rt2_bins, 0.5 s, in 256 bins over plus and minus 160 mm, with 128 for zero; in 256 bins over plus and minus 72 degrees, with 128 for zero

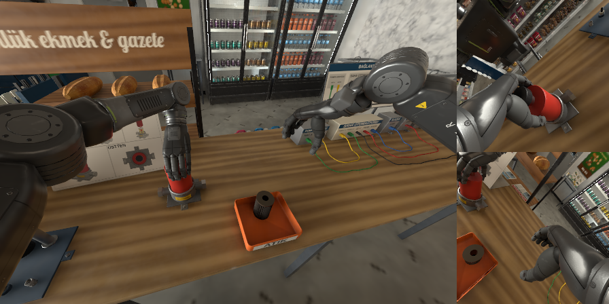R 509 -257 243, 0 0 -100, 90 45 0, 75, tips 15 2 125, 21 92 125, 4 92 126, -13 92 122, -28 94 108. L 542 110 139, -1 0 -100, 100 0 -1, 68, tips 17 -6 125, 21 -90 125, 4 -89 125, -13 -85 122, -27 -86 109. Base. Camera 178 -12 499, 76 -9 -64, -11 -99 2

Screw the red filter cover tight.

0 128 128 128 128 128 128 54 128 128 128 128 128 128 128 128 128 128 128 128 128 128 128 128 128 128 128 128 127 113 126 137 131 128 121 129 128 125 129 128 128 128 128 128 128 128 128 128
